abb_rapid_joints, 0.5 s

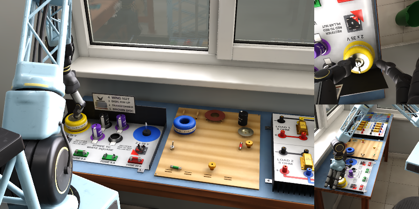R joints -25 44 18 102 -17 35 -42, 590 429 71, 0 5 -100, -6 100 5, 47, tips 0 -37 176, 30 121 160, 0 33 178, -30 125 157. Torso joints 505. Base. Camera -294 -512 841, 73 44 -52, 49 -87 -4
MoveAbsJ [-24.7,44.1,17.9,101.7,-17.3,35.1,-41.6], vmax, fine, tool0;
g_MoveTo 46.9;
Set_thumb [0.0,-37.2,175.9];
Set_index [30.3,121.3,160.0];
Set_middle [0.0,33.0,178.4];
Set_ring [-30.3,124.6,157.1];
Set_torso [504.8];
Set_base [0.0,0.0,0.0];

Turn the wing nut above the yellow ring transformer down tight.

MoveAbsJ [-27.4,45.4,17.8,98.9,-17.1,36.7,-39.5], vmax, fine, tool0;
g_MoveTo 45.0;
Set_thumb [0.0,-35.3,175.7];
Set_index [30.3,125.2,156.1];
Set_middle [0.0,33.4,178.4];
Set_ring [-30.3,125.0,157.4];
Set_base [-0.1,0.0,0.0];
